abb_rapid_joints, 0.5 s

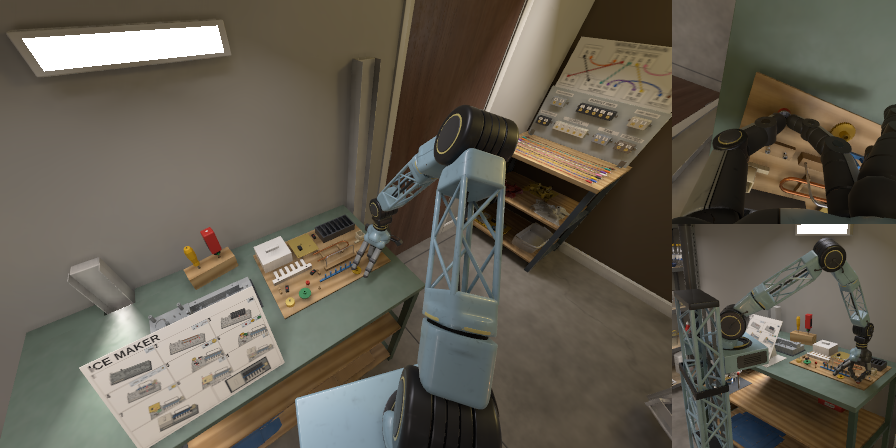R joints 30 51 21 104 -32 31 -117, 693 -163 42, 0 0 -100, -62 79 0, 0, tips 0 -9 175, 30 125 156, 0 13 179, -30 125 156. Torso joints 632. Base. Camera 20 183 928, 71 -17 -69, -24 -97 0
MoveAbsJ [30.5,51.0,21.0,104.0,-32.2,31.0,-116.7], vmax, fine, tool0;
g_MoveTo 0.0;
Set_thumb [0.0,-9.2,175.4];
Set_index [30.3,125.0,156.3];
Set_middle [0.0,13.2,178.5];
Set_ring [-30.3,125.0,156.3];
Set_torso [631.8];
Set_base [0.0,0.0,0.0];

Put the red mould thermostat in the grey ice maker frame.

MoveAbsJ [30.8,49.5,21.7,104.5,-31.7,32.0,-116.9], vmax, fine, tool0;
Set_thumb [0.0,0.4,170.3];
Set_index [30.3,124.8,156.6];
Set_middle [0.0,4.1,174.8];
Set_ring [-30.3,124.8,156.6];
Set_base [-0.1,0.0,0.0];
